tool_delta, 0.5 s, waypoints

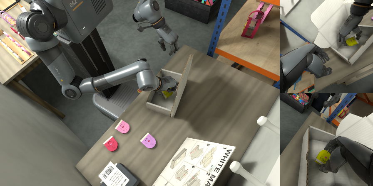R 21 811 442, 2 100 -6, 85 1 53, 54, tips 16 12 124, 27 82 125, 6 82 125, -13 41 62. L 41 715 625, 0 100 -1, -79 1 62, 25, tips 17 -26 123, 25 -68 124, 6 -67 125, -13 -40 67. Base. Camera 869, -13 87 47, 99 15 0

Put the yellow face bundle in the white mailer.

R502500536499500500485t500505500i500499500m500497500r500500500 L500500500500500500499t500500500i500500500m500501499r500500500
